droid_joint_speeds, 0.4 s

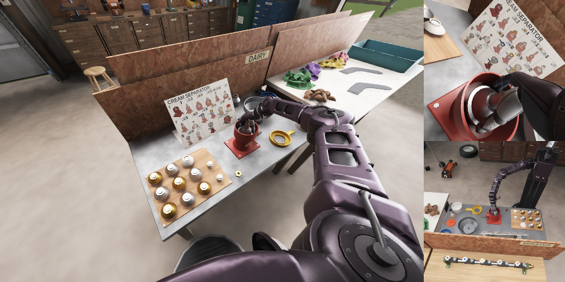R joints 78 52 -104 53 122 -41 -45, 582 -368 139, -8 -4 -100, 86 50 -9, 76, tips 13 -5 104, 20 83 105, 5 82 105, -8 34 55, -18 34 49. Torso joints 693. Base. Head -18 50. Camera 124 -27 680, 61 -20 -77, -31 -95 0

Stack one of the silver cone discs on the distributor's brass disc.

[0.32, 0.11, -0.19, 0.21, -0.04, -0.09, 0.18, 0.03, 0.000, 0.000, 0.000, 0.000, 0.000, 0.000, -0.001, -0.001, 0.001, 0.000, 0.000, 0.000, 0.000, 0.000, 0.000, -0.002, 0.000, 0.000, 0.000, 0.00, 0.00]
